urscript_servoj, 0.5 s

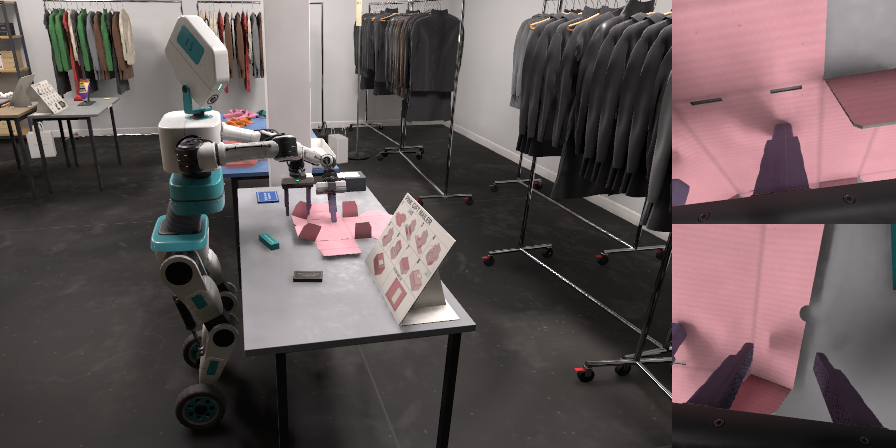R joints 93 0 -110 81 -82 69 -11, 434 66 848, 0 5 -100, -100 0 0, 76. L joints 73 21 -89 51 -72 62 -68, 593 72 799, 1 -48 -88, 100 0 1, 0. Torso joints 364. Base. Camera 193 -1927 1628, 19 90 -38, 98 -20 1
servoj([1.6298, 0.0010, -1.9129, 1.4058, -1.4399, 1.1960, -0.1980]) # right
rq_move(103) # right
servoj([1.2745, 0.3598, -1.5588, 0.8974, -1.2639, 1.0885, -1.1868]) # left
rq_move(255) # left
set_torso([0.364])
set_base([0.000, 0.000, 0.0000])

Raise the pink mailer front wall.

servoj([1.5476, -0.0288, -1.9492, 1.2974, -1.4735, 1.1532, -0.2586]) # right
servoj([1.2668, 0.3545, -1.5635, 0.8901, -1.2643, 1.0936, -1.1893]) # left
set_base([0.000, 0.000, -0.0002])
